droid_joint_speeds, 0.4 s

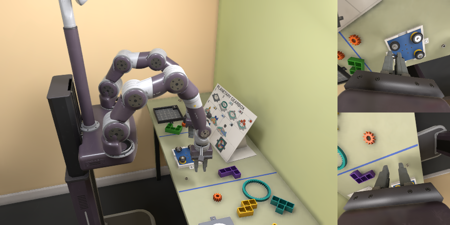R joints 4 32 28 101 0 19 -84, 419 -209 121, -1 0 -100, -99 17 1, 28. L joints -19 32 41 74 0 33 168, 459 57 119, -1 0 -100, -52 -86 0, 12. Torso joints 783. Base. Camera 67 -1143 1040, 18 83 -52, 97 -23 -2

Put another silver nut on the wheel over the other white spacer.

[-0.01, 0.00, 0.00, 0.00, -0.01, 0.00, 0.02, 0.70, 0.01, 0.00, 0.00, 0.00, 0.01, 0.00, -0.01, 1.00, 0.000, 0.000, -0.001, -0.001]
